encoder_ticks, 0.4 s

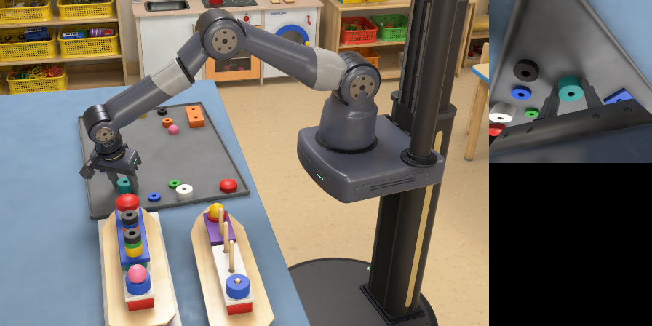R joints 4 71 47 -17 74 -49, 631 -104 23, -21 -27 -94, 78 -62 1, 42. Torso joints 517. Base. Camera 794 1232 865, -29 -81 -51, -94 34 0
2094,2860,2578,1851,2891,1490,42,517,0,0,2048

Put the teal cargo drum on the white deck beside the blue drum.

2094,2805,2585,1854,2936,1476,32,517,0,0,2048
